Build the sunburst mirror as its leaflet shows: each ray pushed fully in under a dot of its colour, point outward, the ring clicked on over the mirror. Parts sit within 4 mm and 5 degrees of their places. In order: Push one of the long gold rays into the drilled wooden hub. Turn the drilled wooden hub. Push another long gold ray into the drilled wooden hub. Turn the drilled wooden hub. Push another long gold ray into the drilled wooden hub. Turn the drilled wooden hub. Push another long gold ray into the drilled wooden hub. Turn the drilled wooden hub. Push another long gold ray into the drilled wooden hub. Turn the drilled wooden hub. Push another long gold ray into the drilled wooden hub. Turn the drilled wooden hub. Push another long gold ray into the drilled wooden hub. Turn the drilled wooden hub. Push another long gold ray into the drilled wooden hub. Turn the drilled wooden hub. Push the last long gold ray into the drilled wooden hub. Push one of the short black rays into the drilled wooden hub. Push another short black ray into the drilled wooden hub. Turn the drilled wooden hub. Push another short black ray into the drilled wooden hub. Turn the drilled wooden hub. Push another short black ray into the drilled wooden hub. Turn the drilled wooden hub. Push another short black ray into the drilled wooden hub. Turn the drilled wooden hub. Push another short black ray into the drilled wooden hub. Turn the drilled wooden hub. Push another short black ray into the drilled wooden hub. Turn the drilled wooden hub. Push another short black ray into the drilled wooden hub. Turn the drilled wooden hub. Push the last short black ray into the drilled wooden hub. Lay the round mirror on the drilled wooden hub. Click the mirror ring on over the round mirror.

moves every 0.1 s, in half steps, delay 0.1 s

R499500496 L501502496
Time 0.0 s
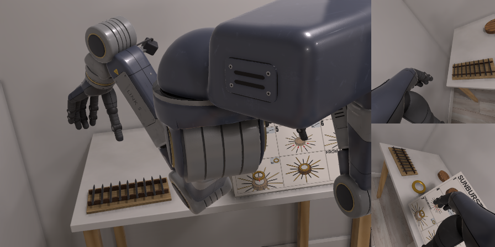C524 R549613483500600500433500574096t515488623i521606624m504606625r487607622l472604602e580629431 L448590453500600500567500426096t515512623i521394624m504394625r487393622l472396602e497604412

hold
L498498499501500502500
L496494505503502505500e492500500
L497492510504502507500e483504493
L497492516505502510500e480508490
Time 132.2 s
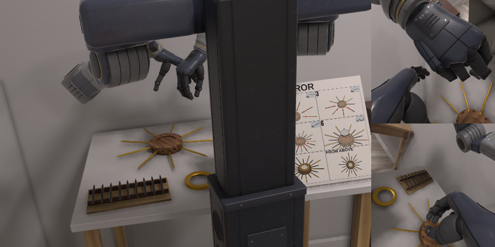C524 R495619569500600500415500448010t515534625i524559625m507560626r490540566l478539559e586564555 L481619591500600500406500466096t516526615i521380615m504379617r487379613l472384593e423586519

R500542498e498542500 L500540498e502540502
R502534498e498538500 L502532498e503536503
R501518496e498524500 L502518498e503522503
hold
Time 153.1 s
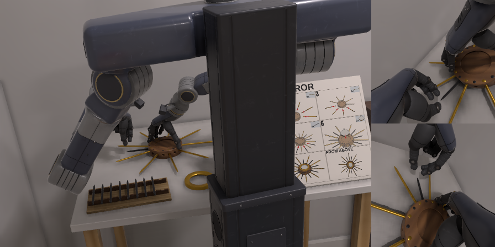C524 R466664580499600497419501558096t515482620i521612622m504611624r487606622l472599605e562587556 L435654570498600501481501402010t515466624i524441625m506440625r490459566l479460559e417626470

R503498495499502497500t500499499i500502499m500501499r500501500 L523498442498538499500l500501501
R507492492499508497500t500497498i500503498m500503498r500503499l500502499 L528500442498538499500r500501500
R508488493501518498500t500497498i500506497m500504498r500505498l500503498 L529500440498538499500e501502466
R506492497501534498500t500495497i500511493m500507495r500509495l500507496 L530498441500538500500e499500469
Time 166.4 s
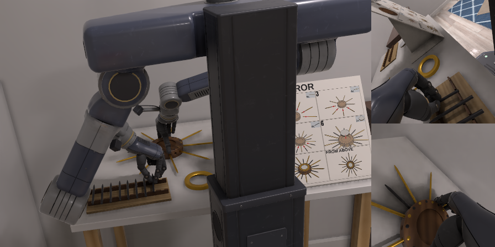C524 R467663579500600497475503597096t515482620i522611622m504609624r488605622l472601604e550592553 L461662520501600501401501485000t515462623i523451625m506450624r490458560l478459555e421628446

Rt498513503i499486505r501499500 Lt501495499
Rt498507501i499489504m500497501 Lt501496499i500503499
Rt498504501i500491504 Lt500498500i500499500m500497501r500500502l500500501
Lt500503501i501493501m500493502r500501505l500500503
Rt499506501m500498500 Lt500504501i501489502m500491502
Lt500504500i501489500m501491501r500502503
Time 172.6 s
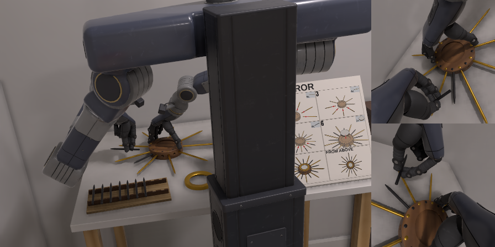C524 R466663579501600496419503558096t516480619i521609623m504608625r488605622l472601604e561587556 L436657566496597477484476404001t515462624i524446626m507446626r490458556l478459551e414621480

L487510548495464502500e503482548
L498518545495466502500e511488545
L510524540496468500500e515492543
L521526528497480501500
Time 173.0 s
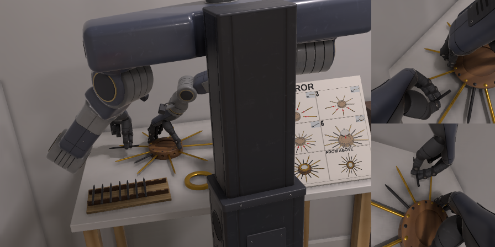C524 R466663579501600496419503558096t516479619i521609623m504608625r488605622l472601604e562587556 L436661576503596472508472404001t515462624i524446626m507446626r490458556l478459551e416618490

L525522516
L518514505
hold
hold
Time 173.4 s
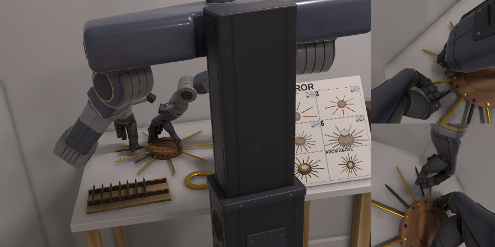C524 R466663579501600496419503558096t516480619i521609623m504608625r488605622l472601604e562587556 L439664577502596472509472404001t515462624i524446626m507446626r490458556l478459551e418619492

hold
L504502497506502501500
L505506496515504502500
L506508497520506502500
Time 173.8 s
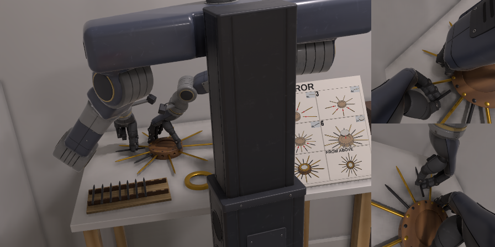C524 R466663579501600496419503558096t516480619i521609623m504608625r488605622l472601604e562587556 L439665577501598479507479402001t515462624i524446626m507446626r490458556l478459551e418621489

L506506497524506502500
L506504497526506503500
L506504497524506502500
L508502498520506502500
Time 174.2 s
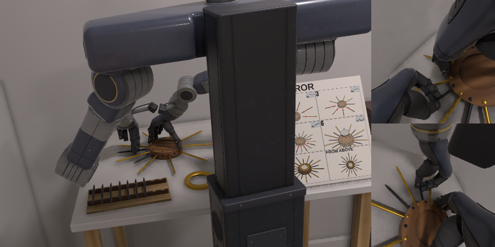C524 R466663579501600496419503558096t516480619i521609623m504608625r488605622l472601604e562587556 L440666577499600495503495400001t515462624i524446626m507446626r490458556l478459551e421627479

L513500498511504501500
L513500498
L512500500
L513500501
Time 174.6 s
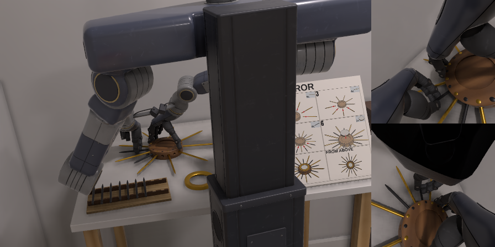C524 R466663579501600496419503558096t516480619i521609623m504608625r488605622l472601604e562587556 L443666577499600500501500400001t515462624i524446626m507446626r490458556l478459551e423629477

L513498501
L514500499
L513500498
L512500500
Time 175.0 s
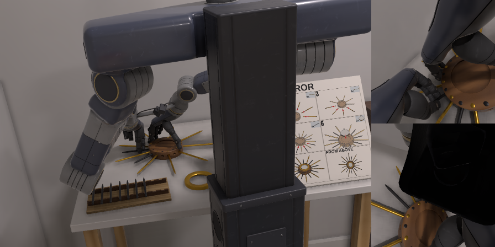C524 R466663579501600496419503558096t516480619i521609623m504608625r488605622l472601604e562587556 L445666577499600500502500400001t515462624i524446626m507446626r490458556l478459551e424629477

L513498501
L514498499
L513498498e497496505
L510500499
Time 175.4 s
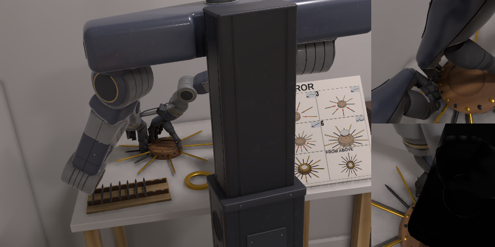C524 R466663579501600496419503558096t516480619i521609623m504608625r488605622l472601604e562587556 L448666577499600500501500400001t515462624i524445626m507446626r490458556l478459551e424629478

hold
hold
hold
Lt501493498i499503499m499504498
L500500500t500501500i500501500m500501500
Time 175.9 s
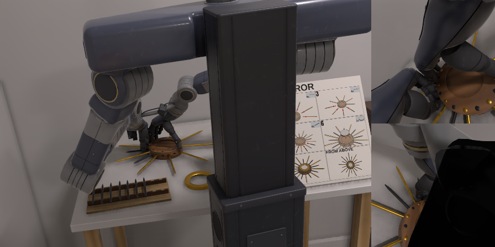C524 R466663579501600496419503558096t516480619i521608623m504608625r488605622l472601604e562587556 L448666577499600500501500400001t515462624i524445626m507446626r490458556l478459551e424629478

Lt500502500i500498500m500498500
Lt500503500i500497500m500497500
Lt500503500i500496500m500496500
Li500496500m500496500
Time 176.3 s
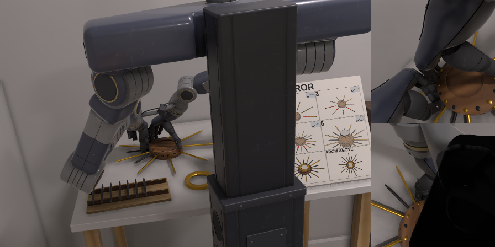C524 R466663579501600496419503558096t516480619i521608623m504608625r488605622l472601604e562587556 L448666578499600500501500400006t515465625i524443626m507444626r490458556l478459551e424629478

Lt500501500
Li500497500
hold
Lm501498500
L489500499
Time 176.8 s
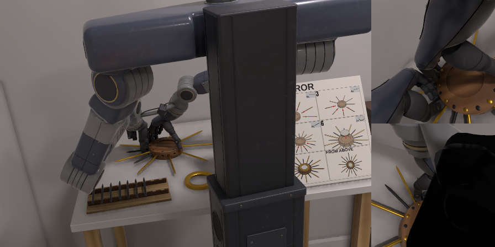C524 R466663579501600496419503558096t516480619i521609623m504608625r488605622l472601604e562587556 L448666577499600500501500400011t515466625i523440626m507441625r490458556l478459551e424629478

L467500498
L460500498
Lm499499500r500501502l500501502
Li500501500m499500500r500502506l500502505
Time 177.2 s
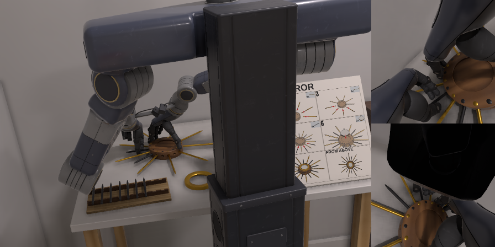C524 R466663579501600496419503558096t516480619i521609623m504608625r488605622l472601604e562587556 L442666577499600500502500400012t515466625i524439626m508440625r490458556l478459551e422628477

Ll500501504
Lt500494500i500506500m499506500r500501508l501501507
Li500506500
Lt500494500i500507500m500506500
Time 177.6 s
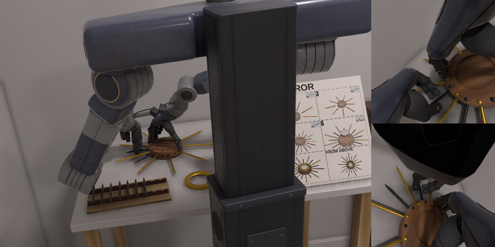C524 R466663579501600496419503558096t516480619i521609623m504608625r488605622l472601604e561587556 L442666577499600500501500400005t515463625i524443626m506443626r490460565l479461559e422628477

Lt500498500i500507500
Lt501494497i499504498m500502498r500500499
Lt501489496i498505497m499504497r500500497l500500498
L501500498t502484494i498506497m499505497
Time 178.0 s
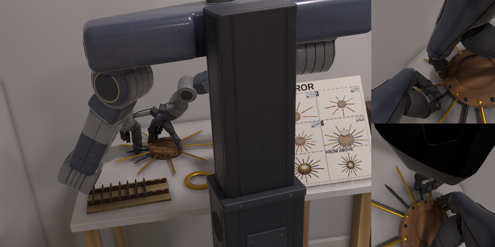C524 R466663579501600496419503558096t516480619i521609623m504608625r488605622l472601604e561587556 L442666577499600500501500400002t515462624i524445626m506445625r490460565l479461559e422628477

Lt501486495r500500497l501500497
Lr500500497l501500497
Lr500500497
L503498499i498507497r500500497l500500498
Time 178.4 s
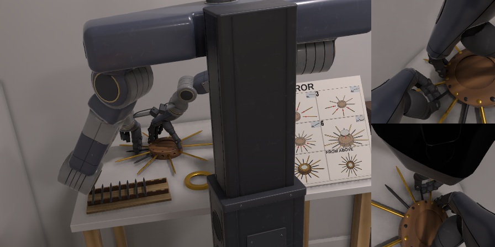C524 R466663579501600496419503558096t516480619i521609623m504608625r488605622l472601604e561587556 L442666577499600500501500400001t515461624i524445626m506445625r491460562l479461556e422628477

Lr500500497l500500498
L503498499
L504498500r500499497l500499498
L507498499
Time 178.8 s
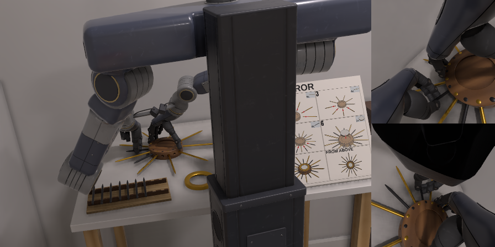C524 R466663579501600496419503558096t516480619i521609623m504608625r488605622l472601604e561587556 L442666577499600500501500400001t515461624i523445626m506445625r491460559l479461554e423628477

hold
L505500498t502488496r499499499l500499498
hold
hold
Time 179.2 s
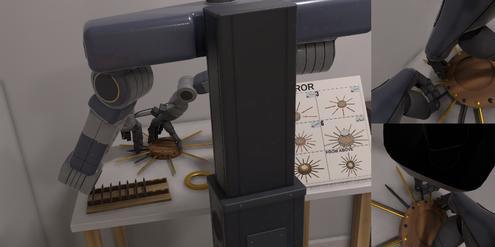C524 R466663579501600496419503558096t516480619i521609623m504608625r488605622l472601604e561587556 L443666577499600500501500400001t515461624i523445626m506445625r490459557l479459552e423629477

Lt501491497i499505498m500504498r500499499
Lt500497499i500502499m500502499r501500500
Lt500501500i500499500m500499500l500500501
Lt500502500i500498500m500498500r500501501
Lt500503500i500496500m500496500
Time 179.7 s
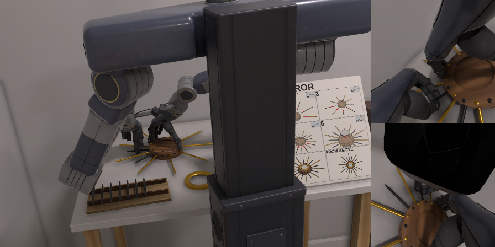C524 R466663579501600496419503558096t516480619i521609623m504608625r488605622l472601604e561587556 L443666577499600500501500400004t514463624i524444626m506444625r491459557l478459551e423629477

hold
L500498500m500498500r500500501
Lr500500502l500500502
L501498498t501501500r500499505l501503503
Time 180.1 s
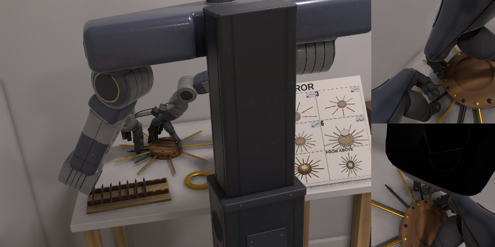C524 R466663579501600496419503558096t516480619i521609623m504608625r488605622l472601604e561587556 L443666577499600500501500400010t514465624i524440626m506441625r490459558l478459552e423628477

L501492498r500501504l501502505
L498484499r500500503l500500503
L480470498500506500500r500500502l500500503
L463460496500516500500r500500502l500500503
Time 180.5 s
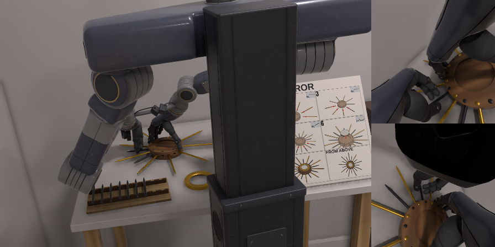C524 R466663579501600496419503558096t516480619i521609623m504608625r488605622l472601604e561587556 L442664577499600500501500400010t515466624i524440626m506441625r491460562l478460557e421627477

L456458489500524500500e460472494
Rt497505502i501496502 L461460480500530500500r500500502
Rt499502501i500499501m501500500 L478472465500534500500r500500502
R505504498t500499500i500501500m500501500r500501500l500501499 L499486449500536500500
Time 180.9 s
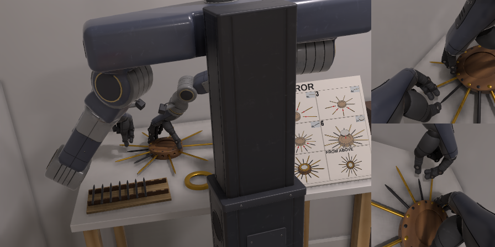C524 R466663579501600496419503558096t517479619i521609623m504608625r488605622l472601604e561586556 L433655573499600500478500402010t515466624i524440626m506441625r491460565l479461559e414623474

R508498490502504501500t500498499i500502499m500502499r500503499l500502498 L514494442500536500500
R511492484502508501500t500497498i500503498m500504498r500504499l500504498 L520496444500532500500
R508490486502506501500t501496497i500504498m500504497r500505498l500505497 L513498464498520499500
Rt499493495i500511492m500511492r500513492l500511492
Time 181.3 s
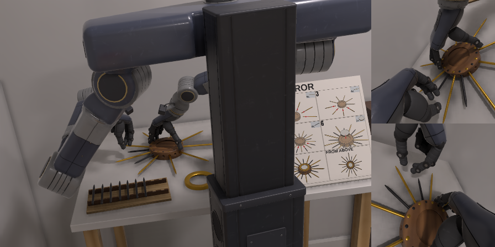C524 R467663577501600497421502561096t517476617i521612621m505612623r488608621l472605602e563587556 L436654562499600501457500410010t515466624i524440626m506441625r491460566l479461559e414625466

Rt497497498i500509494r500512492
Rt498499498i500505495 L500500500500500500500
Rt499502500i500501499m499502499
hold
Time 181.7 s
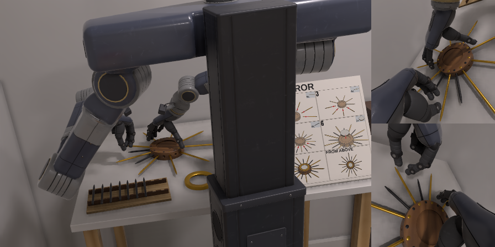C524 R467662577501600497421502561096t515473614i521620615m505621616r488620613l473611598e563587556 L436654562499600500456500410010t515466624i524440626m506441625r491460566l479461559e414624466

Rl499504497
hold
R503500499l499504497
R505498498l499504496
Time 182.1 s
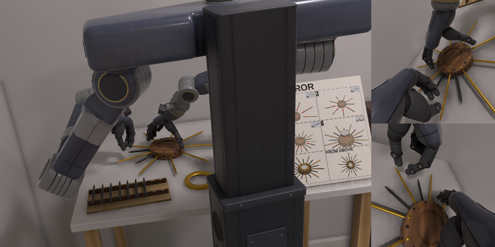C524 R467662577501600497421502561096t515474614i521620615m504621616r488620613l472614595e563587556 L436654562499600500457500410010t515466624i524440626m506441625r491460566l479461559e414624466

hold
hold
R501500498
hold
Re495484504
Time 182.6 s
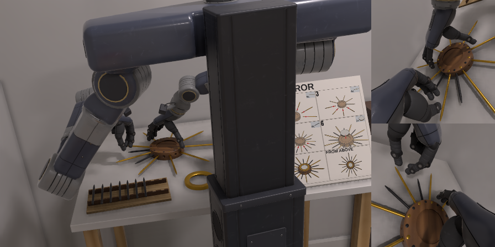C524 R468662577501600497421502561096t515474614i521620615m504621616r488620613l472615594e563587556 L436654562499600500457500410010t515466624i524440626m506441625r491460566l479461559e414624466

Re485462510
Re478452511 L503498499
Re475448509
Re471444507
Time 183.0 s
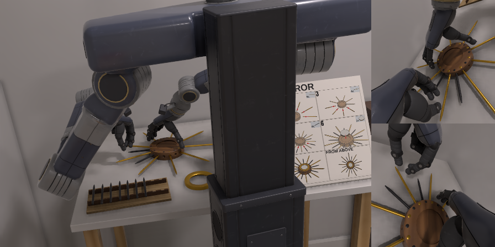C524 R468662577501600497421502561096t515474614i521620615m504621616r488620613l472615594e560577558 L436654562499600500457500410010t515466624i524440626m506441625r491460566l479461559e414624466

Re477460503
hold
hold
hold
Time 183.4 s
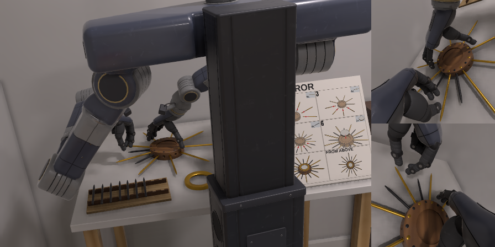C524 R468662577501600497421502561096t515474614i521620615m504621616r488620613l472615594e557572559 L436654562499600500457500410010t515466624i524440626m506441625r491460566l479461559e414625466

R502498501502512501500 L506498485500508500500e495496493
R501496503504522500500 L511498472500514500500e497496485
R500496500504526500500 L513498468500516500500
R502498501504528500500e488508498 L516498468500520500500
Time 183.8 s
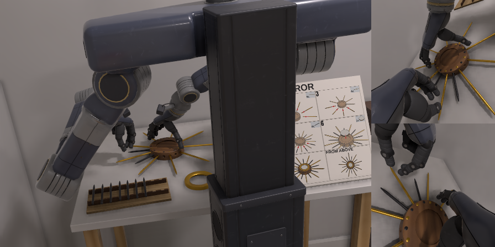C524 R467662578500600499428501569096t515474614i521620615m504621616r488620613l472615594e556573558 L437654559499600501451500413010t515466624i524440626m506441625r491460566l479461559e414624463

R502498501502536501500 L519498458500526500500
R500498500500546500500 L521498445500532500500
R501500498501552498500e461514492 L524500440498534499500
R501500498501552498500 L524500440498534499500
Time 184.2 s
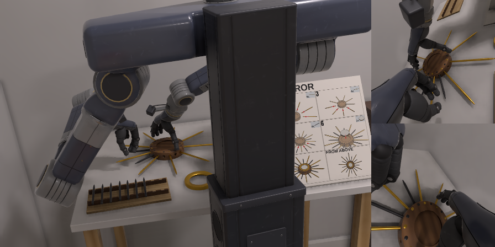C524 R467662578500600499452500588096t515474614i521620615m504621616r488620613l472615594e550576557 L441654549499600501434500425010t515466624i524440626m506441625r491460566l479461559e415625457

R503504499500540500500 L523500442498536499500
R502510497500524500500 L523500442499536502500
R503510499500512500500 L526498441499534502500e495494476
R503504499500506500500t500502502i500495503m500496503r500496503l500496503 L526498441498534499500
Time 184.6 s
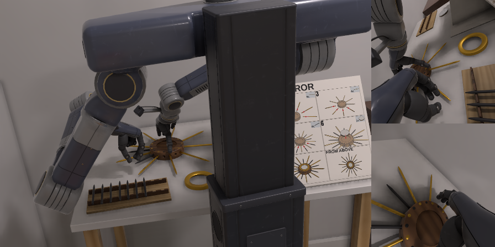C524 R467664578500600500477500597096t515474614i521620615m504621616r488620613l472615594e546579556 L447654535499600501415500448010t515466624i524440626m506441625r491460566l479461559e416625451

R503500499t500511507i500487508m500488508r500488508l500489508 L523500442498536499500
R501500498500502500500t500512507i500487508m500488508l500489508 L523500442498536499500
Rt500510506i500487507m500487506r500488506l500492505 L524500440498534499500
R503498499500502500500t501499500i500498501m500497501l499499500 L523504442498532499500
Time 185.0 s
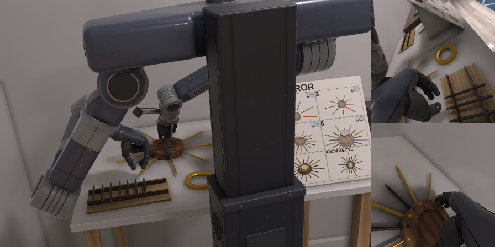C524 R467664578500600500479500598096t514479619i521611622m504610624r488609621l472602604e545579556 L451654522500600501404500472010t515466624i524440626m506441625r491460566l479461559e416624446

R503500499t501502499i500495501m500500499 L523508451500522500500
Rt501510502i499493502m500500499 L517510461499512502500
Rt501516504i499492502m500497500 L510506478
Rt500514504
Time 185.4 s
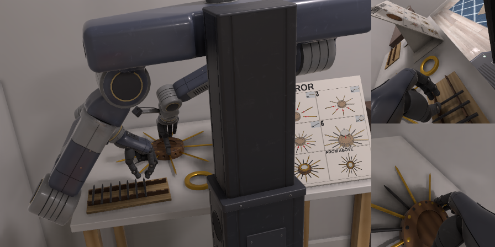C524 R467663578500600500480500598096t515479618i521609623m504609623r488605622l472600605e545579556 L455656514500600501401500484010t515466624i524440626m506441625r491460566l479461559e418624440

Rt500515504i500489504m500494502r500497500l500502499 L503500499
Rt499514504m500493502r500498500
hold
Rr500497501
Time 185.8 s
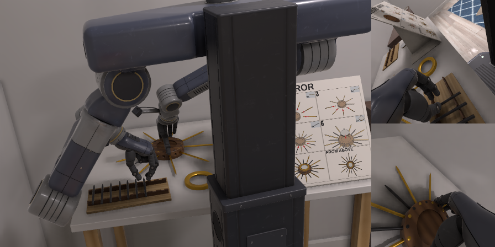C524 R467663578500600499480500598096t515481620i521609623m504609624r487604622l472601604e545579556 L455656514500600500401500484010t515466624i524440626m506441625r491460566l479461559e418624440

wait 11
Rt498514503i500490503
hold
hold
hold
hold
hold
hold
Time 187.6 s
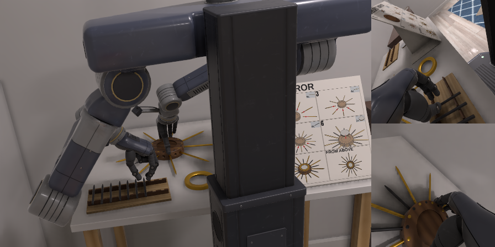C524 R467663578500600499480501598096t515481620i521609623m504608624r487604622l472601604e545579556 L455656514500600500401500484010t515466624i524440626m506441625r491460566l479461559e418624440

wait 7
Rt498510502i500493503m500495501r501497501
Rt498504500i500496502m500497501r501498500
Rt498503500r501499500
hold
hold
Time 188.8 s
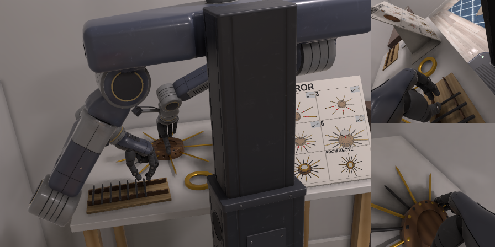C524 R467663578500600499480501598096t514480619i521609623m504609625r488604622l472601604e545579556 L455656514500600500401500484010t515466624i524440626m506441625r491460566l479461559e418624440

Rm500498500
Rt499507502
Rt499508502i500495502m500497500r500498501
hold
Rt499509503i500493503m500496501
Rt499510503m500495501
Rt499511503i500492503
Rt499512503m500494501
Rt499513503i499491503
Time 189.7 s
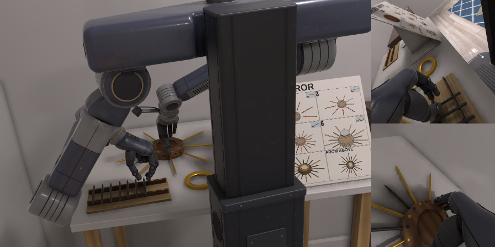C524 R467663578500600499480501598096t515482620i521610623m504609624r488605622l472601604e545579556 L455656514500600500401500484010t515466624i524440626m506441625r491460566l479461559e418624440

hold
hold
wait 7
R503506499504500500500
Rt498512502i500490503m501493501r501496501
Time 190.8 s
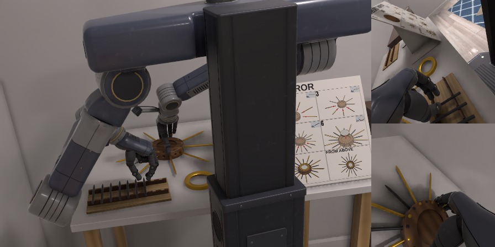C524 R467663578500600499480501598096t515482620i521610622m503609624r487605622l472601604e545579556 L455656514500600500401500484010t515466624i524440626m506441625r491460566l479461559e418624440

hold
hold
hold
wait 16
L501516503
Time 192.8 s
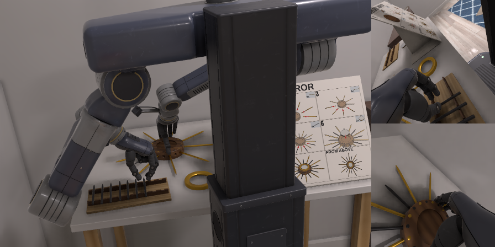C524 R467663578500600499480501598096t515482620i521610622m504610624r488605622l472601604e545579556 L455656514500600500401500484010t515466624i524440626m506441625r491460566l479461559e418624440

Rt498511502i500491503m499492501r500495501 L500532504500502500500
L501534503
L500526500500500500500
L501518498
